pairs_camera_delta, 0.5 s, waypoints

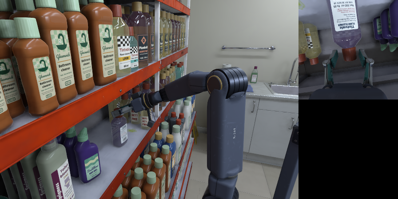R -131 52 792, -87 32 38, -32 22 -92, 60. Camera 474, -1 -94 -34

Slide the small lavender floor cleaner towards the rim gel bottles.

position x=-3 y=+4 z=-1 rotation rx=+6.5 ry=-0.7 rz=-1.3
